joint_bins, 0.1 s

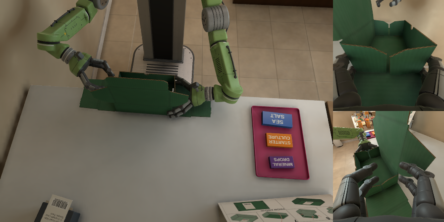R joints 21 -8 68 43 102 -114 52, 592 -146 1012, 37 83 -42, 91 -41 -2, 48, tips 18 -32 147, 18 32 147, -18 32 147, -18 -32 147. L joints 17 23 30 22 114 -126 25, 568 106 885, 1 -96 -28, -100 -1 -1, 126, tips 18 81 139, 18 -86 139, -18 -84 140, -18 82 141. Torso joints 713. Base. Camera 1130 147 1932, -43 -5 -90, -9 100 -1

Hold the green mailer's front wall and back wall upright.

136 124 132 118 145 109 144 80 128 128 128 128 128 128 128 128 128 128 128 128 128 122 133 130 129 128 130 255 128 128 128 128 128 128 128 128 128 128 128 128 128 128 128 128
